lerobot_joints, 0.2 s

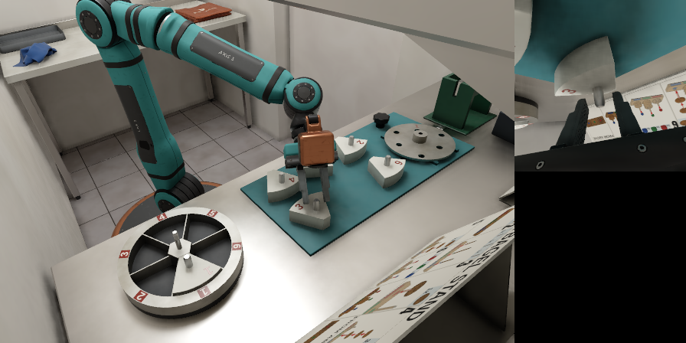R joints -26 -12 123 -52 54 87, 605 104 69, 61 -42 -67, 57 82 0, 34. Camera 982 -316 583, -64 46 -61, 63 77 -7
{"j1.pos": -25.9, "j2.pos": -11.7, "j3.pos": 122.8, "j4.pos": -52.4, "j5.pos": 54.2, "j6.pos": 87.1, "grip.pos": 31}

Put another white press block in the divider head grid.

{"j1.pos": -25.3, "j2.pos": -11.2, "j3.pos": 123.4, "j4.pos": -53.0, "j5.pos": 53.2, "j6.pos": 87.8, "grip.pos": 0}
